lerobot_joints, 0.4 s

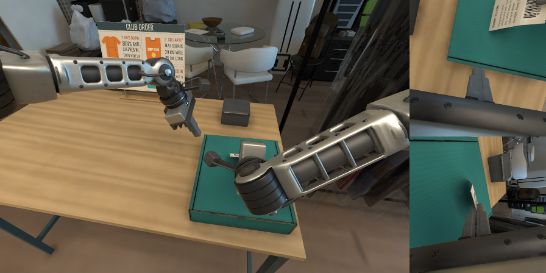R joints 94 26 -121 129 -155 93 34, 445 -107 945, 81 -11 -58, 57 -8 82, 0. L joints 96 20 -109 71 -63 57 123, 544 25 948, 4 -40 -91, -99 14 -10, 0. Torso joints 429. Base. Head 0 42. Camera 124 0 1308, 74 0 -67, 0 -100 0
{"right_j1.pos": 94.4, "right_j2.pos": 26.0, "right_j3.pos": -121.4, "right_j4.pos": 128.6, "right_j5.pos": -155.1, "right_j6.pos": 92.5, "right_j7.pos": 33.7, "right_grip.pos": 0, "left_j1.pos": 95.8, "left_j2.pos": 20.0, "left_j3.pos": -108.9, "left_j4.pos": 70.7, "left_j5.pos": -62.7, "left_j6.pos": 57.4, "left_j7.pos": 122.9, "left_grip.pos": 0, "t1.pos": 428.6, "forward.pos": 0.0, "left.pos": 0.0, "turn_left.pos": 0.0, "pan.pos": 0.1, "tilt.pos": 42.0}

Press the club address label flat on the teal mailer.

{"right_j1.pos": 92.9, "right_j2.pos": 25.3, "right_j3.pos": -122.2, "right_j4.pos": 128.8, "right_j5.pos": -156.4, "right_j6.pos": 93.7, "right_j7.pos": 34.9, "right_grip.pos": 1, "left_j1.pos": 94.1, "left_j2.pos": 12.5, "left_j3.pos": -108.8, "left_j4.pos": 65.3, "left_j5.pos": -61.7, "left_j6.pos": 58.9, "left_j7.pos": 125.8, "left_grip.pos": 0, "t1.pos": 428.4, "forward.pos": 0.0, "left.pos": 0.0, "turn_left.pos": 0.0, "pan.pos": 0.1, "tilt.pos": 42.1}
